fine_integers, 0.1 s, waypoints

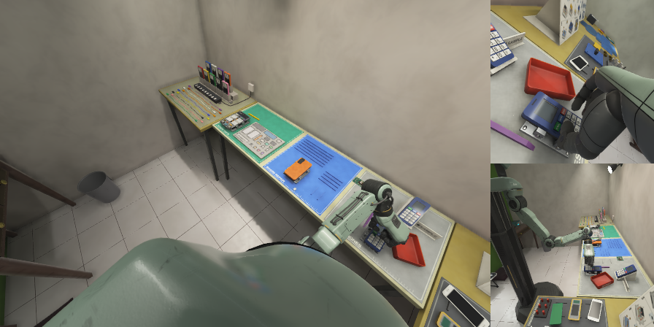R 614 -271 66, -1 -10 -100, -15 -98 10, 12, tips 25 33 133, 24 76 131, 8 52 89, -13 48 79. Base. Head 40 52. Camera 88 49 805, 47 40 -78, 64 -76 0
61371,-27082,6561,30346,-2324,-23,1187,2466,3311,13333,2370,7576,13070,820,5241,8933,-1339,4847,7934,0,0,0,7007,9007

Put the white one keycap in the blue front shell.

61043,-15126,5715,30570,3386,150,810,2238,3648,12936,2370,7608,13067,818,5242,8945,-1340,4813,7846,-11,0,4,6958,9007
